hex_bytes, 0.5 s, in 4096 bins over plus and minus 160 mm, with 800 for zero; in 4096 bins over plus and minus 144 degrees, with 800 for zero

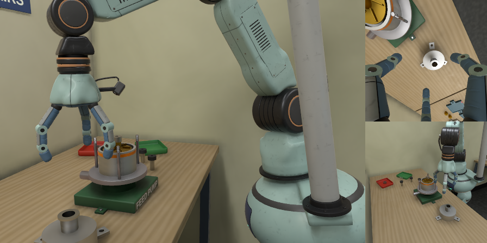R -204 169 545, 1 100 0, 13 0 -99, 110, tips 0 -63 147, 55 31 147, -55 32 147. Base. Camera 356, 0 20 98, 100 0 0

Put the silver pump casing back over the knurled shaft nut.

743A32BD68027FD7A238D800800800800800800800800800800800800
